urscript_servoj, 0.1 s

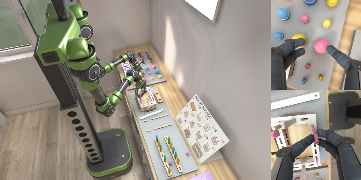R joints -43 2 100 152 82 40, 414 19 947, -12 -14 -98, -99 1 12, 1, tips 0 -10 145, 12 9 146, -12 8 147. L joints 27 0 92 40 -82 57, 530 367 904, 45 18 -87, 16 -98 -12, 43, tips 0 31 145, 12 -30 146, -12 -29 146. Torso joints 769. Base. Camera 178 -983 2070, 13 69 -71, 96 -26 -7
servoj([-0.7540, 0.0402, 1.7488, 2.6604, 1.4332, 0.6898]) # right
rq_move(253) # right
set_thumb([0.000, -0.010, 0.145]) # right
set_index([0.012, 0.009, 0.146]) # right
set_middle([-0.012, 0.008, 0.147]) # right
servoj([0.4761, -0.0050, 1.6084, 0.7025, -1.4229, 1.0024]) # left
rq_move(167) # left
set_thumb([0.000, 0.031, 0.145]) # left
set_index([0.012, -0.030, 0.146]) # left
set_middle([-0.012, -0.029, 0.146]) # left
set_torso([0.769])
set_base([0.000, 0.000, 0.0000])

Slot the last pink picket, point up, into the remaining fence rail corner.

servoj([-0.7450, 0.0334, 1.7275, 2.6806, 1.3964, 0.6745]) # right
rq_move(255) # right
set_thumb([0.000, 0.000, 0.140]) # right
set_index([0.012, 0.002, 0.143]) # right
set_middle([-0.012, -0.001, 0.143]) # right
set_base([0.000, 0.000, 0.0003])
